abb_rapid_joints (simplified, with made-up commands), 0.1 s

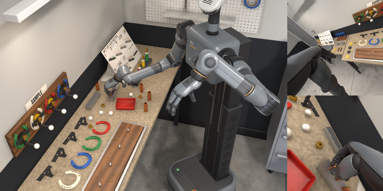R joints -4 23 -2 91 -5 -58 28, 505 -459 917, -9 -20 -98, 93 -38 -1, 0, tips 17 39 123, 24 58 124, 6 53 123, -13 40 60. L joints 14 85 27 123 86 -96 34, 473 381 1430, 0 0 -100, -100 0 0, 96, tips 17 13 122, 29 -106 123, 6 -107 125, -18 -107 121. Torso joints 857. Base. Camera 1051 1258 2318, -33 -71 -63, -90 44 -3
T_ROB_R: MoveAbsJ [-4.1,23.4,-2.2,90.9,-4.6,-58.0,28.1], v10, fine, tool0;
T_ROB_R: g_MoveTo 0.0;
T_ROB_R: Set_thumb [16.8,38.9,122.8];
T_ROB_R: Set_index [24.5,58.1,124.5];
T_ROB_R: Set_middle [5.6,52.7,123.3];
T_ROB_R: Set_ring [-13.3,40.4,59.9];
T_ROB_L: MoveAbsJ [13.7,84.5,27.2,122.9,85.8,-96.4,33.7], v10, fine, tool0;
T_ROB_L: g_MoveTo 96.0;
T_ROB_L: Set_thumb [16.9,12.7,121.9];
T_ROB_L: Set_index [29.1,-106.0,123.5];
T_ROB_L: Set_middle [5.6,-106.9,124.6];
T_ROB_L: Set_ring [-18.0,-107.0,121.0];
Set_torso [857.0];
Set_base [0.0,0.0,0.0];

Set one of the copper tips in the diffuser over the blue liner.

T_ROB_R: MoveAbsJ [-7.0,26.0,-1.2,96.9,-0.3,-58.5,23.7], v300, fine, tool0;
T_ROB_R: Set_thumb [17.8,44.8,120.9];
T_ROB_R: Set_index [24.5,52.2,122.6];
T_ROB_R: Set_middle [5.6,51.2,122.6];
T_ROB_R: Set_ring [-13.2,40.9,57.9];
T_ROB_L: MoveAbsJ [13.5,84.4,27.5,123.0,85.8,-96.6,33.7], v20, fine, tool0;
Set_base [0.1,0.0,0.0];
